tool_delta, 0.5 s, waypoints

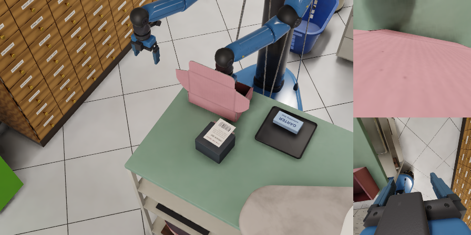R -225 1353 1263, 0 100 0, -85 0 52, 94. L 97 1431 1103, 0 100 0, -85 0 53, 13. Base. Camera 2324, -6 82 57, 100 7 0

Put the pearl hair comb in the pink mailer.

R500500500 L500499551500500500497 B500500500
